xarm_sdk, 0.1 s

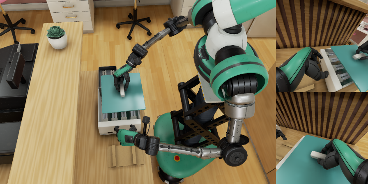R 461 -7 161, -3 52 -85, 100 5 -1, 7, tips 15 31 124, 16 61 125, 7 45 63, -10 42 56, -22 41 51. L 448 211 153, 4 -74 -68, -100 -5 0, 32, tips 15 -14 124, 15 -79 125, 6 -43 74, -10 -40 66, -21 -39 59. Base. Camera 427 716 1134, -4 -58 -81, -100 4 2
right.set_servo_cartesian([460.9, -6.6, 161.3, -179.5, -31.6, 92.6])
right.set_gripper_position(63)
right.move_thumb(14.7, 31.1, 123.9)
right.move_index(15.6, 61.3, 125.3)
right.move_middle(6.7, 45.2, 62.7)
right.move_ring(-10.0, 42.1, 56.1)
right.move_little(-21.7, 41.0, 51.0)
left.set_servo_cartesian([448.5, 211.4, 153.0, -179.7, -47.5, -87.3])
left.set_gripper_position(284)
left.move_thumb(15.0, -14.4, 124.2)
left.move_index(15.2, -79.5, 125.4)
left.move_middle(6.2, -43.5, 74.0)
left.move_ring(-9.8, -40.2, 66.2)
left.move_little(-21.0, -39.0, 59.4)
base.move(0.0, 0.0, 0.0)

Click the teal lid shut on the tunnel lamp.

right.set_servo_cartesian([479.3, 38.2, 159.0, -179.6, -31.4, 92.3])
right.set_gripper_position(0)
right.move_thumb(19.1, 65.6, 108.1)
right.move_index(22.2, 27.7, 107.7)
right.move_middle(6.7, 45.2, 62.6)
right.move_ring(-10.5, 41.6, 56.2)
right.move_little(-21.3, 41.1, 50.9)
left.set_servo_cartesian([448.6, 211.4, 152.7, -179.6, -48.0, -87.3])
left.set_gripper_position(287)
left.move_thumb(14.9, -14.6, 124.2)
left.move_index(16.1, -79.4, 125.1)
left.move_middle(6.2, -43.5, 74.1)
left.move_ring(-9.8, -40.2, 65.6)
left.move_little(-21.6, -38.8, 59.7)
base.move(0.1, -0.1, 0.0)
